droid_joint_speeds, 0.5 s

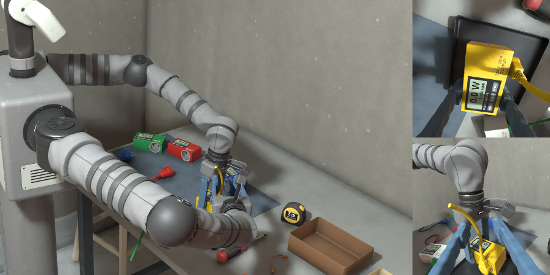R joints 90 76 -124 108 -141 -48 -126, 502 -233 200, 41 91 -6, 91 -42 0, 43. L joints 91 -12 -111 61 -106 94 -22, 517 -127 66, -4 10 -99, -91 -42 -1, 59. Camera -301 -1463 1089, 45 77 -46, 88 -48 6

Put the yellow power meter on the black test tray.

[0.00, 0.00, 0.00, 0.00, 0.00, 0.00, 0.00, 0.65, -0.04, -0.01, -0.02, -0.03, -0.01, -0.03, 0.01, 0.61]
